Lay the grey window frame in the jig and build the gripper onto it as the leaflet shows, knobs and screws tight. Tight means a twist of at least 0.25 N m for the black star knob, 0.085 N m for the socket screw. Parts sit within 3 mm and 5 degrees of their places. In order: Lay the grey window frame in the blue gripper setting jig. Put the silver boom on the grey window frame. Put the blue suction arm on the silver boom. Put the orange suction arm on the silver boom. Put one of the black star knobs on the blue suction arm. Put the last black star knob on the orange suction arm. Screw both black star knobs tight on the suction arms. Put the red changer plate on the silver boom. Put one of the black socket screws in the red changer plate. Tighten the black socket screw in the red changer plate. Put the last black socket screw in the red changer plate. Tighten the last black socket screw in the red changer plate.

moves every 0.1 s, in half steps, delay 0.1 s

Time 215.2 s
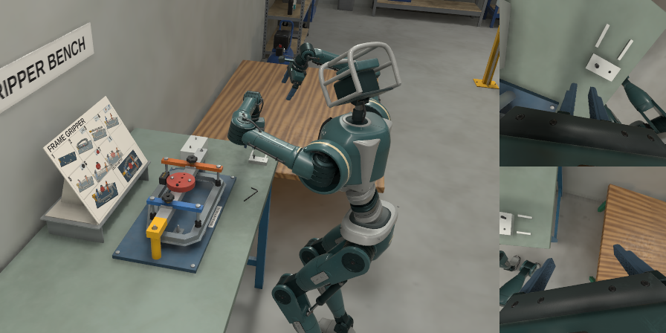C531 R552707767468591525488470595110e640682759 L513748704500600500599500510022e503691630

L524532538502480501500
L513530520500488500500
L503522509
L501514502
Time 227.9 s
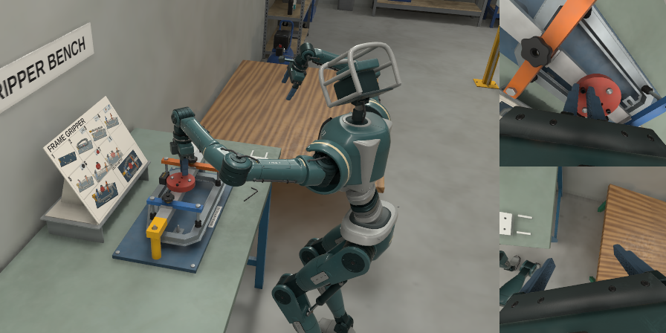C531 R552707767468591525488470595110e640682759 L452730618501600500551500414016e497688561

L500498500500398500500
L500500500500398500500
L500500500499398502500
L500500500499398502500e502492499
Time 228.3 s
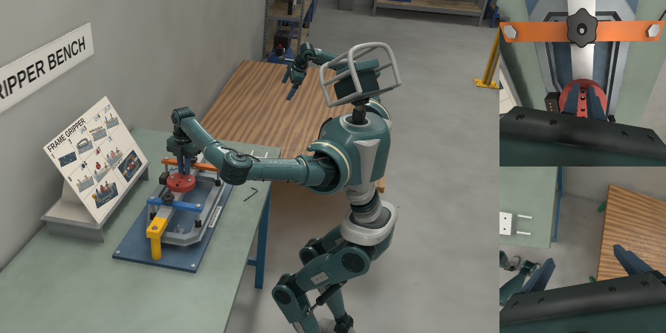C531 R552707767468591525488470595110e640682759 L452730618501600500599499485016e497688561

L500500500501398502500
L500500500501398502500
L500500500500398500500
L498500499500396500500
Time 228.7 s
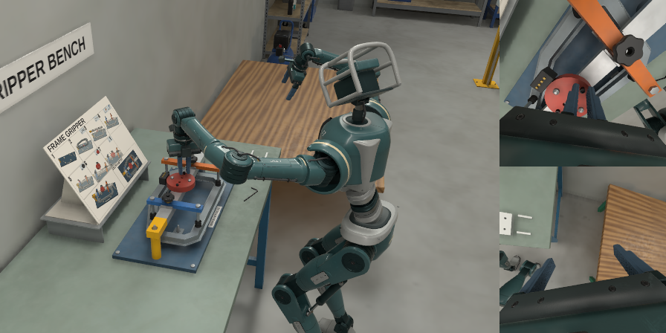C531 R552707767468591525488470595110e640682759 L452730618501600500581499558016e497687561

L500500500499398502500e502492501
L500500500499398502500
L500498500499398502500
L500498500499398502500
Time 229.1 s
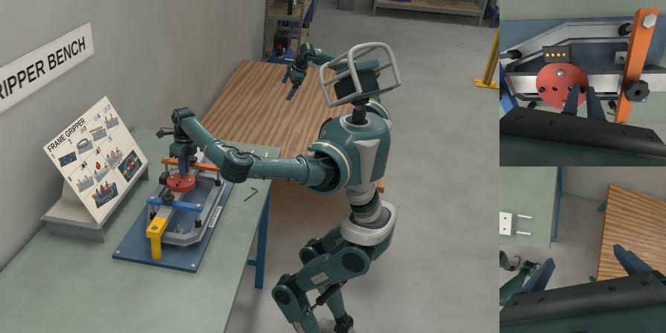C531 R552707767468591525488470595110e640682759 L451730618500600500517500599016e497686561

L500500500500398500500
L500500500502398501500e502492499
L500500500499398502500
L500500500499398502500
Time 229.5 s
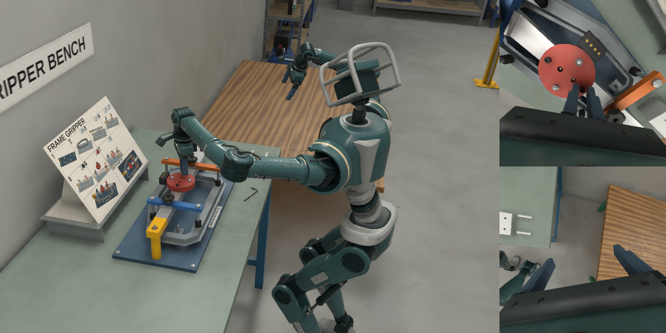C531 R552707767468591525488470595110e640682759 L451730618500600500451500587016e498685561

L500500500500398500500
L501500498500398500500
L501500498499398502500e502490501
L500500500499398502500
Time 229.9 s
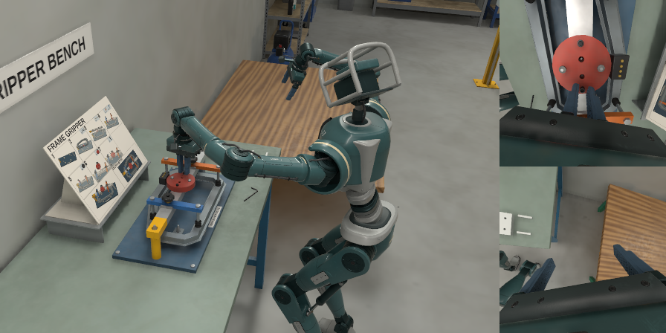C531 R552707767468591525488470595110e640682759 L452730618501600500404501527016e498684561

L499500502499398502500
L500500500500422500500
L500500500502462501500
hold
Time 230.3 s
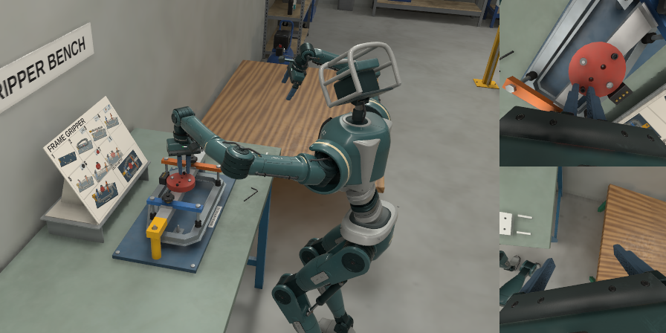C531 R552707767468591525488470595110e640682759 L452730618501600500407501465016e498683561

hold
L500500500500502500484
hold
hold
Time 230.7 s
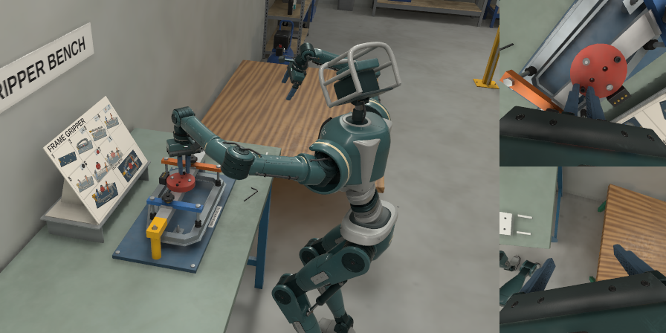C531 R552707767468591525488470595110e640682759 L452730618500600500407500464010e498683561

hold
hold
hold
L501500498498544499500
L500500500498590499500
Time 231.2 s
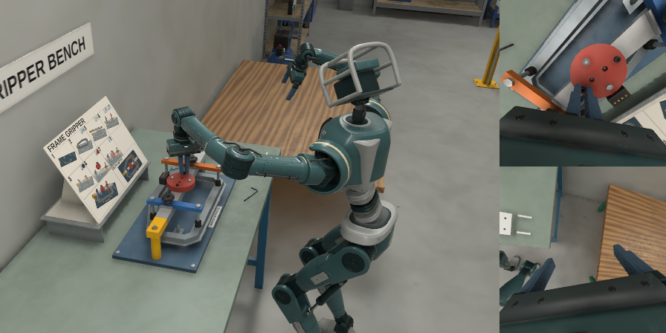C531 R552707767468591525488470595110e640682759 L452730618500600500403500477009e498683561

L500500500501606498500e500500500
L500500500501608498500
L498500499499608498500
L498500499498608499500
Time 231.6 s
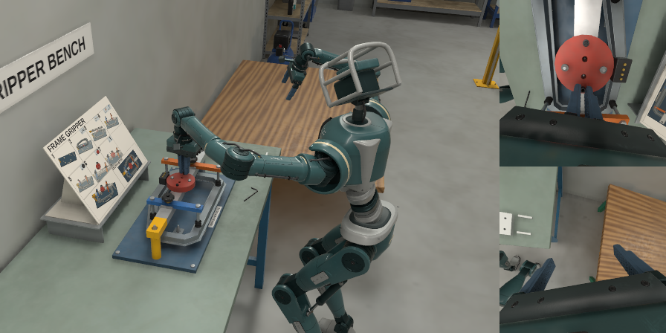C531 R552707767468591525488470595110e640682759 L452730618501600500423501563009e498684561

L498500499500608500500
L498500499501606498500
L498500499501608498500e500500500
L498500499500608500500
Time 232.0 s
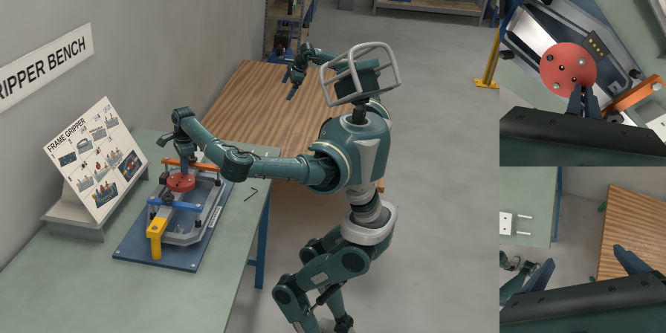C531 R552707767468591525488470595110e640682759 L452730618501600500494500600009e497685561

L498500501500608500500
L498500501500608500500
L498500501500608500500
L498500501501608498500
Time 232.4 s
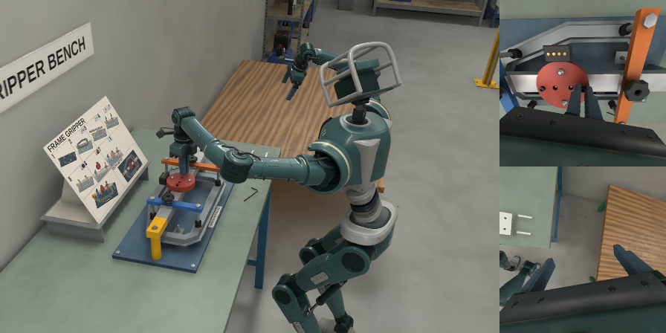C531 R552707767468591525488470595110e640682759 L452730618500600499561500579009e497687561

L498500501501608498500e499500502
L499500502501608498500
L499500502502608499500
L499500502501608498500
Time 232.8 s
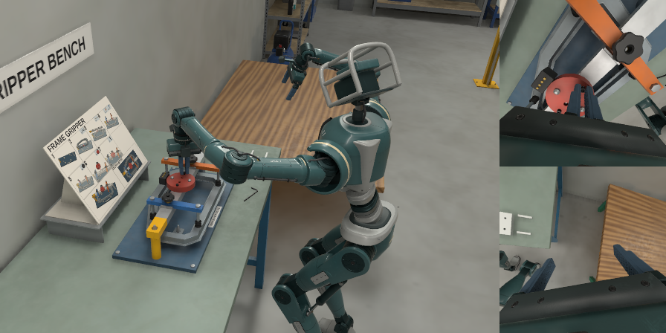C531 R552707767468591525488470595110e640682759 L452730618501600500600499509009e497687561

L499500502501608498500
L499500502501608498500e500500500
L499500502501608498500
L499500502501608498500
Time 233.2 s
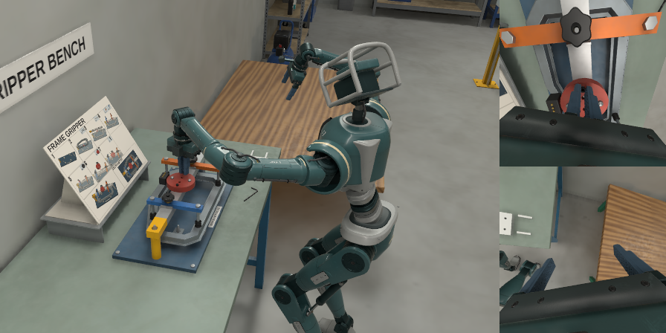C531 R552707767468591525488470595110e640682759 L451730618500600500575500433009e497688561

L501500502501608498500
L501500502501608498500
L501500502501608498500e499498502
L501500502501608498500
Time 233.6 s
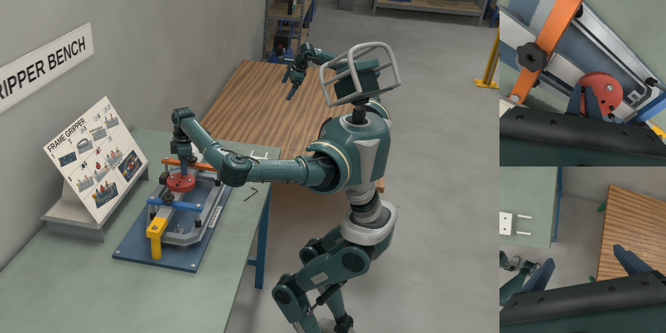C531 R552707767468591525488470595110e640682759 L451730618500600500502500400009e497689561

L501500502499608498500
L502500501499600498500
L502500501500562500500
L500500500500522500500
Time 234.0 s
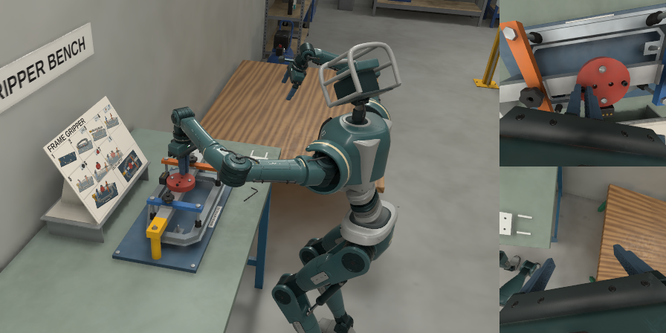C531 R552707767468591525488470595110e640682759 L451730618500600500439500421009e496690561

hold
hold
L500500500500500500514
L500500500500500500507
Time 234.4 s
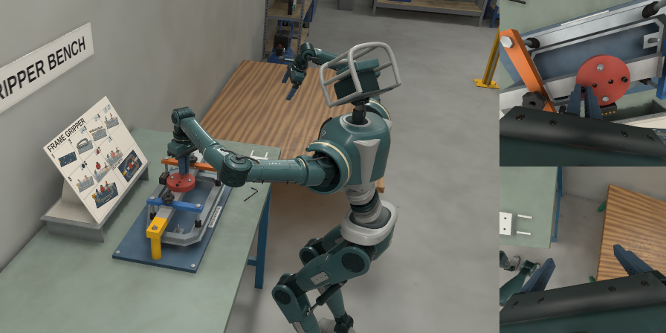C531 R552707767468591525488470595110e640682759 L451730618500600500438500422013e496690561

hold
hold
L500500500500492500500
L500500500500454500500
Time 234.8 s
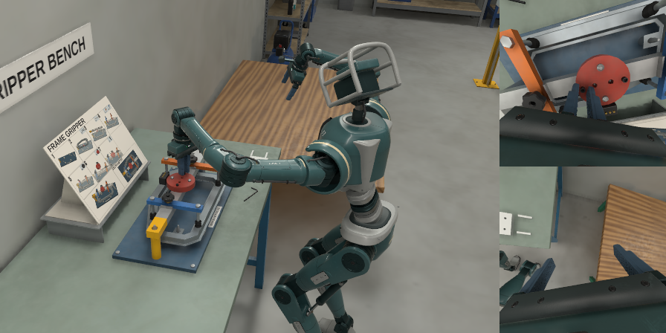C531 R552707767468591525488470595110e640682759 L451730618500600500443500418016e496690561

L500500500500414500500e502492499
L502500501501396502500
L500500500499392502500
L500500500500392500500
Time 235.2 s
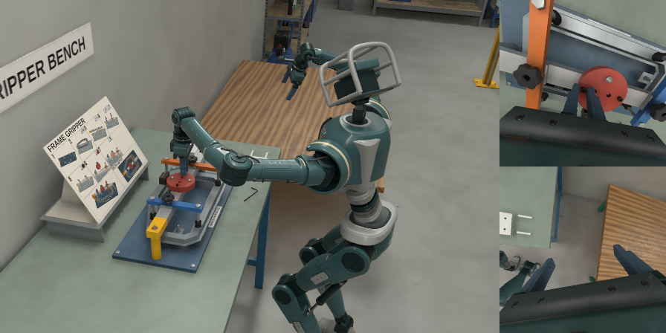C531 R552707767468591525488470595110e640682759 L452730618500600500508500400016e496689561

L500500500499392502500
L500500500499392502500e502492499
L500500500501392502500
L500500500501392502500
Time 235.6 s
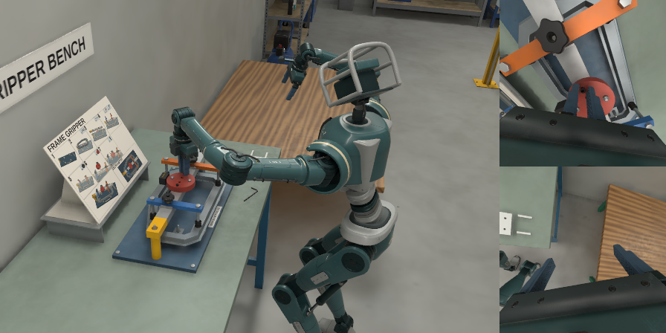C531 R552707767468591525488470595110e640682759 L452730618500600500584500446016e497688561

L500500500500390500500
L500500500500392500500
L500500500499392502500e502492501
L500500500499392502500
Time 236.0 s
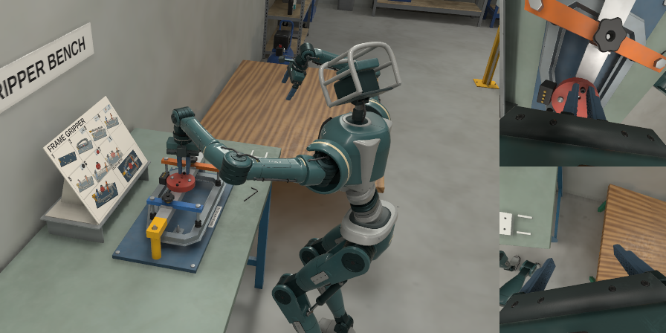C531 R552707767468591525488470595110e640682759 L452730618501600500599499516016e497687561

L500498500501392502500
L500500500501392502500
L500500500499392502500
L500500500500392500500e502492501
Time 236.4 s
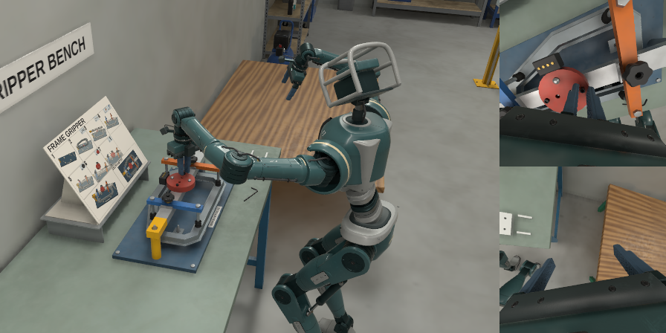C531 R552707767468591525488470595110e640682759 L452730618500600500556500583016e497687561

L500500500500392500500
L500500500499392502500
L500500500499392502500
L500500500499392502500e502492501
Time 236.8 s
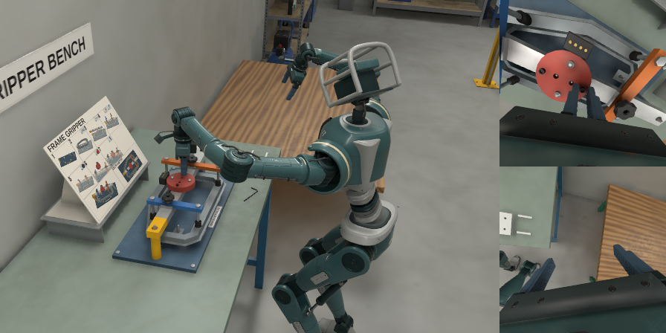C531 R552707767468591525488470595110e640682759 L452730618500600500477500597016e497686561

L500500500499392502500
L500500500501392502500
L501500498502392501500
L499500498500392500500e501490502
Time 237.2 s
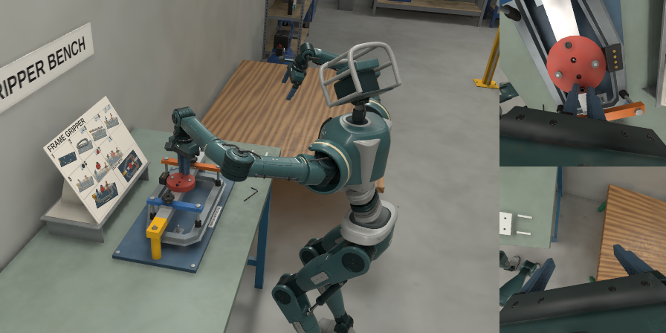C531 R552707767468591525488470595110e640682759 L452730618500600500413500549016e498685560

L500500500499392502500
L499500502499392502500
L500500500500400500500
L500500500500436500500
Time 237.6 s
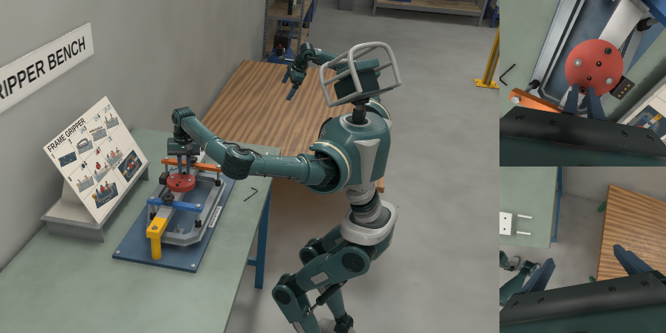C531 R552707767468591525488470595110e640682759 L452730618501600500404501471016e498683561

hold
hold
L500500500500500500484
hold
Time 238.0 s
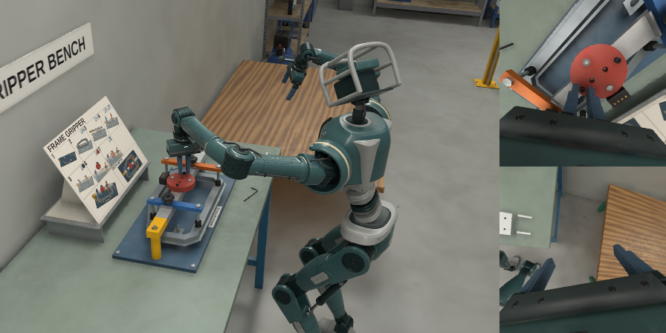C531 R552707767468591525488470595110e640682759 L452730618501600500407500462013e498683561

hold
hold
hold
hold
L500500500500546500500
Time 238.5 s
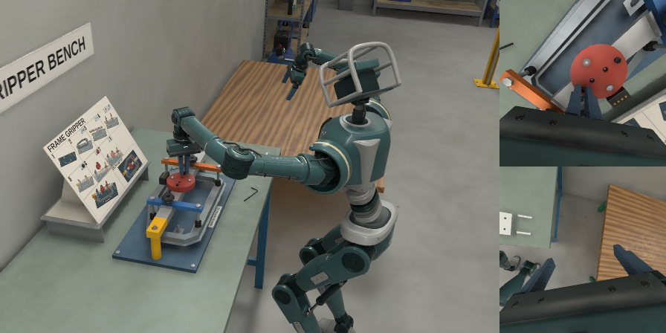C531 R552707767468591525488470595110e640682759 L452730618501600500407500462008e498683561

L500500500501592498500
L500500500501608498500e500500500
L500500500501606498500
L500500500500608500500
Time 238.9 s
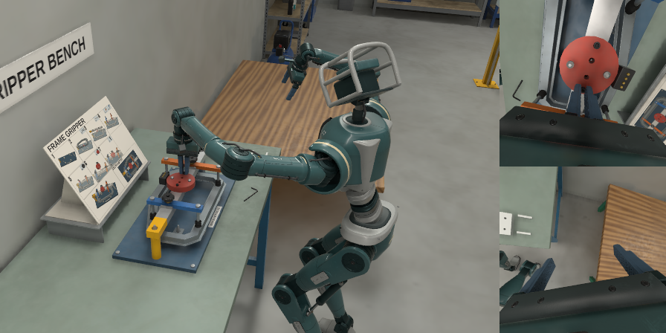C531 R552707767468591525488470595110e640682759 L452730618501600500411500545008e498684561

L498500499501608498500
L498500499501608498500
L498500499500608500500
L498500499500608500500e500500500
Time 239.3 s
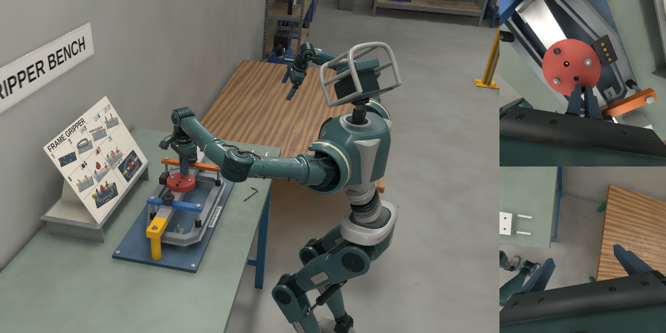C531 R552707767468591525488470595110e640682759 L452730618501600500463500593008e497686561

L498500499500608500500
L498500501500608500500
L498500501500608500500
L499500502500608500500
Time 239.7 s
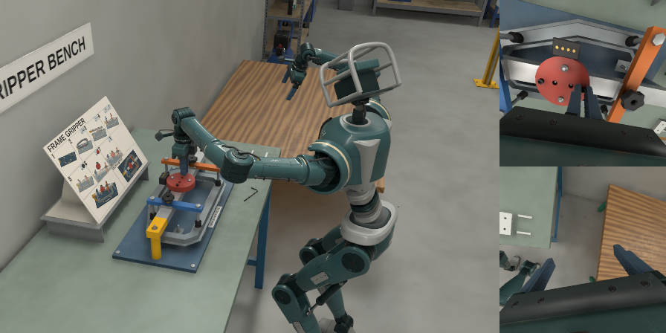C531 R552707767468591525488470595110e640682759 L452730618500600500543500590008e497687561

L499500502501608498500e499498502
L499500502501608498500
L499500502500608500500
L499500502501608498500
